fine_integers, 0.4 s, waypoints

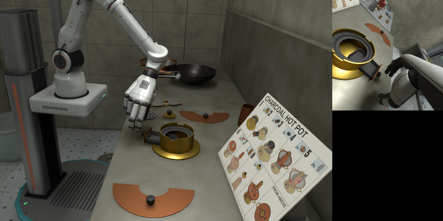R 469 -204 67, -19 3 -98, -12 -99 -1, 75, tips 21 18 177, 34 114 178, 9 114 178, -14 57 94, -31 55 85. Base. Camera 722 -1215 593, -13 90 -41, 99 16 4
46941,-20374,6708,-30993,1913,3027,7456,2142,1818,17653,3369,11408,17789,917,11399,17794,-1408,5730,9359,-3056,5547,8462,0,0,0

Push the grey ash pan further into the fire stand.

48217,-19112,4259,-30898,1921,3129,7367,2159,1828,17656,3371,11386,17787,912,11471,17791,-1415,5714,9360,-3003,5563,8387,-2,4,-1
